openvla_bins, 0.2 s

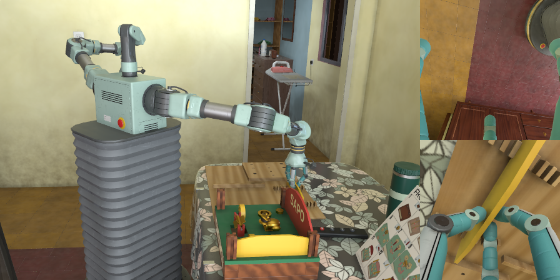R 362 190 1608, -1 95 31, -100 1 -7, 11, tips 0 -14 147, 12 7 147, -11 7 147. L -470 -278 2157, -1 95 30, 73 22 -65, 142, tips 0 82 147, 71 -41 147, -71 -41 147. Base. Camera 737, 1 -95 -30

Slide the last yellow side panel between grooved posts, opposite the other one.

128 128 128 128 128 128 15 128 128 128 131 130 128 129 128 128 128 128 128 128 128 128 255 128 128 128 128 128 128 128 128 128 128 128 128
